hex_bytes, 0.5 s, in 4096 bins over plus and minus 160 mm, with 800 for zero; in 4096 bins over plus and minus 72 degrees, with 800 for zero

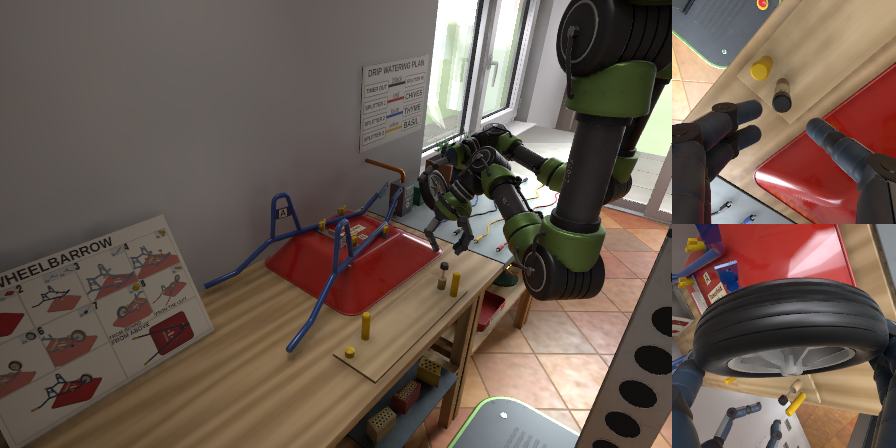R 309 534 1211, -57 78 -24, 71 62 34, 126, tips 0 -69 146, 12 77 145, -12 75 146. L 294 589 957, 0 100 0, -100 0 3, 36, tips 0 27 145, 12 -26 147, -12 -26 146. Base. Camera 730, 0 48 88, 100 -1 0

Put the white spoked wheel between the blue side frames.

C4B5836D9943A5174A1A0800800800800800800800800800800800800800800800B73800800800800800800800800800800800800
